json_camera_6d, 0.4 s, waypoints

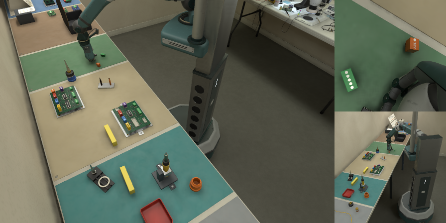R -486 -346 1434, -16 9 98, 19 98 -6, 9, tips 15 15 126, 19 38 112, 5 40 64. Base. Camera 849, 1 -66 -75
{"arm": {"position": [-0.486, -0.346, 1.434], "rotation": [0.968, -0.178, 0.175, 0.191, 0.980, -0.060], "gripper": 0.009, "thumb": [0.015, 0.015, 0.126], "index": [0.019, 0.038, 0.112], "middle": [0.005, 0.040, 0.064]}, "base": [0.000, 0.000, 0.000]}

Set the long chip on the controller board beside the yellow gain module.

{"arm": {"position": [-0.494, -0.347, 1.437], "rotation": [0.976, 0.172, -0.137, -0.183, 0.981, -0.067], "gripper": 0.000, "thumb": [0.019, 0.019, 0.126], "index": [0.020, 0.038, 0.112], "middle": [0.005, 0.041, 0.064]}, "base": [0.000, 0.000, 0.000]}
